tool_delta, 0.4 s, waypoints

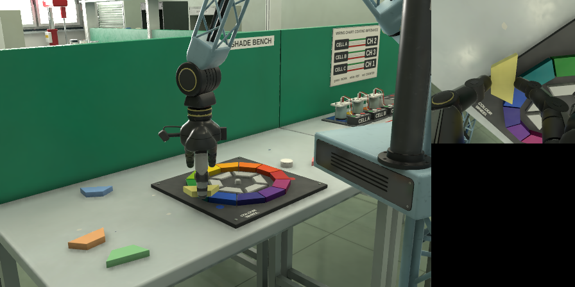R -46 430 1074, -1 100 2, -5 -2 100, 35, tips 0 -31 176, 30 125 157, 0 28 180, -30 125 157. Base. Camera 496, -1 29 96, 100 3 0

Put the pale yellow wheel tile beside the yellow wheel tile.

R454641507501501449485t500506499i500501500m500488497r500501500 B500500500
